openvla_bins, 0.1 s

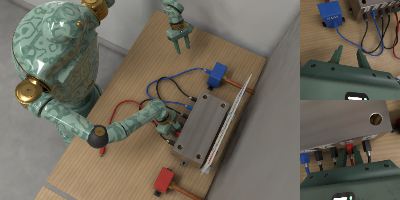R 121 155 1605, 44 56 70, -47 81 -35, 21. L 161 -249 1646, 26 74 62, -85 48 -22, 44. Base. Camera 2415, 2 -38 -92

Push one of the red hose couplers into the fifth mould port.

125 126 129 128 128 128 0 128 128 128 128 128 128 102 128 128 128
